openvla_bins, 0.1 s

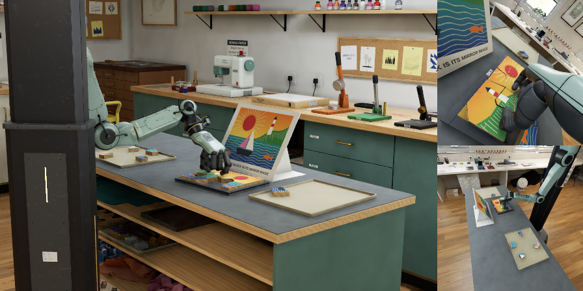R -13 106 2384, 3 97 22, 72 14 -68, 31, tips 21 21 131, 21 91 132, 8 52 86, -13 50 76. Base. Camera 599, 0 -98 -20

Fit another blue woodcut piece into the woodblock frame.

128 124 127 128 128 128 69 128 128 128 128 128 128 128 128 128 128 128 128 128 128 128
